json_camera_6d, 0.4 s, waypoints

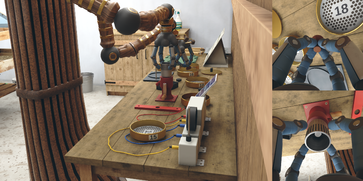R 164 -137 1666, 4 96 29, -94 13 -31, 70, tips 0 -45 179, 45 0 178, 0 45 179, -45 0 179. L 327 -173 1988, 44 80 42, 14 40 -91, 11, tips 0 15 178, 15 0 178, 0 -15 179, -15 0 178. Camera 555, -4 -96 -29
{"right": {"position": [0.164, -0.137, 1.666], "rotation": [0.334, 0.262, -0.905, -0.942, 0.132, -0.309], "gripper": 0.070, "thumb": [0.000, -0.045, 0.179], "index": [0.045, 0.000, 0.178], "middle": [0.000, 0.045, 0.179], "ring": [-0.045, 0.000, 0.179]}, "left": {"position": [0.327, -0.173, 1.988], "rotation": [0.889, -0.455, -0.061, 0.142, 0.398, -0.906], "gripper": 0.011, "thumb": [0.000, 0.015, 0.178], "index": [0.015, 0.000, 0.178], "middle": [0.000, -0.015, 0.179], "ring": [-0.015, 0.000, 0.178]}}

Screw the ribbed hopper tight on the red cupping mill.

{"right": {"position": [0.164, -0.138, 1.666], "rotation": [0.317, 0.266, -0.910, -0.948, 0.126, -0.293], "gripper": 0.051, "thumb": [0.000, -0.034, 0.179], "index": [0.035, 0.000, 0.179], "middle": [0.000, 0.034, 0.179], "ring": [-0.034, 0.000, 0.179]}, "left": {"position": [0.327, -0.174, 1.988], "rotation": [0.888, -0.455, -0.061, 0.142, 0.398, -0.906], "gripper": 0.001, "thumb": [0.002, -0.006, 0.165], "index": [-0.015, 0.003, 0.158], "middle": [0.002, 0.014, 0.160], "ring": [0.012, 0.000, 0.159]}}
